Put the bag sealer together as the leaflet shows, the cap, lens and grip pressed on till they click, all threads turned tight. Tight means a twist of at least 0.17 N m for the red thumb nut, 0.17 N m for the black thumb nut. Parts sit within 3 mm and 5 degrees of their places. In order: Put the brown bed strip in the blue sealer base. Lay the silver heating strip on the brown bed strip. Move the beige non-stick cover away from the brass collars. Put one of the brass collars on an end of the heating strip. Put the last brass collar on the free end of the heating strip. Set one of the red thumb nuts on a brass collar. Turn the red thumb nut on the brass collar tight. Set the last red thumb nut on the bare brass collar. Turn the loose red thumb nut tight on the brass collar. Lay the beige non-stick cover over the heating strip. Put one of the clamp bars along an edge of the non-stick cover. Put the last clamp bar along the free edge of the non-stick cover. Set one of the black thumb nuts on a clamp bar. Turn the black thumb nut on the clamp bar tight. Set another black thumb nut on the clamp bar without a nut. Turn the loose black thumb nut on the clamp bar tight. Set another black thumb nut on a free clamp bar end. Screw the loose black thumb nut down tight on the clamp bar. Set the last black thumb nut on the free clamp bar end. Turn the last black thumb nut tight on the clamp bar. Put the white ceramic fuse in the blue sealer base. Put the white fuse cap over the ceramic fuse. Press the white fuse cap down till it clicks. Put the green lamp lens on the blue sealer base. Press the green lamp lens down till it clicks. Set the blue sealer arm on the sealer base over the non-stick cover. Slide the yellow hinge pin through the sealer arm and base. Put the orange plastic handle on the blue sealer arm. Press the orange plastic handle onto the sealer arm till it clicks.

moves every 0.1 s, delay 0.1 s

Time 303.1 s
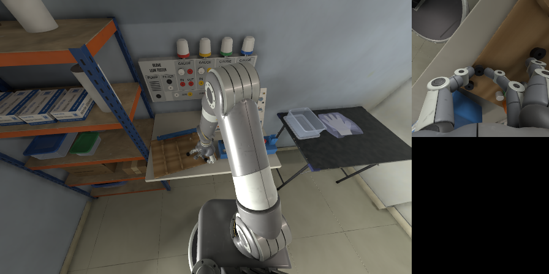C552 R500701364499600500423499563020t500475675i530604672m500518677r470608670e515544320

R506488502500495500500t500503500r500507495
R512481504500491500500
R520473507500486500500t500504499m500495498
R527467509500481500500i500499500m500494498r500502498e523483483
R533466511500478500500t500505498i500496502m500492497r500500499
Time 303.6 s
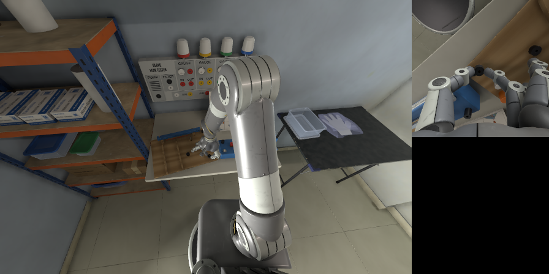C552 R509688367499600500410499544019t500475676i530605671m500518677r470611668e524537313

R536468512500476499500i500494503m500491497r500499501
R539474514500475499500t500506498i500493504m500490496
R542482515499475500500t500506498i500494503m500489496r500501499
R544490516499475500500i500495502
R547495517500475500500t500507498
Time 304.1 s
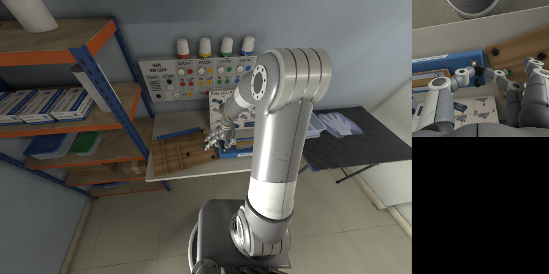C552 R531676375499600500400499498018t500476675i530597675m500517677r470605672e539533309

R548499517500475500500i500498501
R549501516500475499500
R549500517501475499500
R549500517500475500500
R549500517500474500500
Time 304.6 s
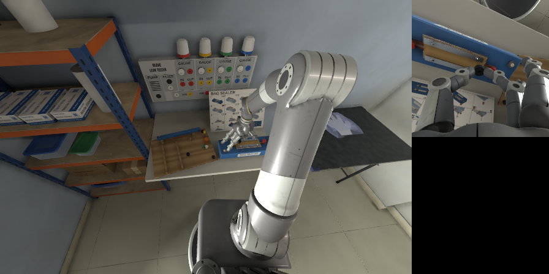C552 R558675384499600499413499451018t500476675i530595676m500517677r470603673e554537315

R549501517501475499500
R544502515501477499500
R537502513500480500500
R528502510500485500500
R519503507501490500500e516507502
